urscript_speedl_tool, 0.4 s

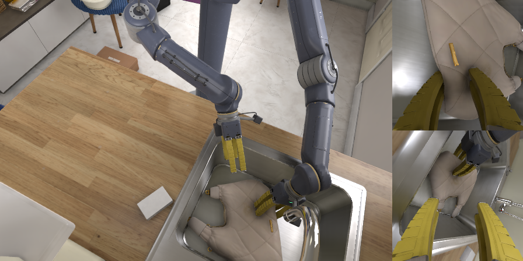R 150 728 296, 20 72 -67, 5 -69 -72, 79. L 279 882 178, -36 90 -23, -93 -35 8, 48. Camera 1656, 3 87 50, 100 -3 0

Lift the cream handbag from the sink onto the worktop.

speedl(in_tool([0.000, 0.000, 0.000, 0.00, 0.00, 0.00]), a=5) # right
rq_move(74) # right
speedl(in_tool([0.005, 0.010, -0.025, 0.00, 0.00, 0.01]), a=5) # left
rq_move(166) # left
